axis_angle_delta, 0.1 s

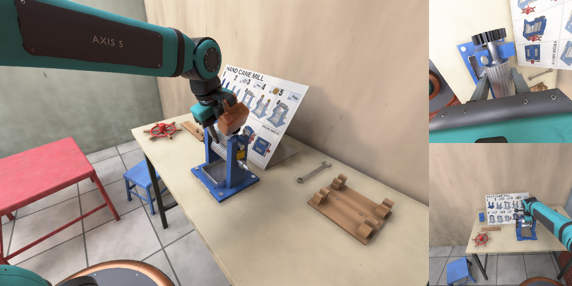R 549 -80 159, 31 -11 -95, 89 -33 32, 45. Camera 134 -351 448, 68 50 -54, 58 -81 -1

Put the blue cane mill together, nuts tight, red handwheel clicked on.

position: -0.1 0.1 0.3; rotation: -0.93 -0.37 0.02 0.7; gripper: 3.5
